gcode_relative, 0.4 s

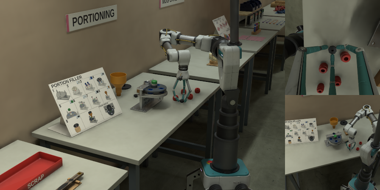R 298 -68 19, 0 0 -100, 65 -76 0, 34, tips 0 -25 199, 19 11 199, -20 11 198. Base. Camera 655 2280 900, -4 -94 -34, -100 4 0

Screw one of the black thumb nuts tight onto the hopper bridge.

G91 G1 X0.4 Y-0.2 Z-0.9 A0.0 B0.0 C0.0 S40.3
M100 (thumb) 0.0 -2.5 1.0
M100 (index) 3.9 2.4 1.0
M100 (middle) -3.4 2.4 1.0
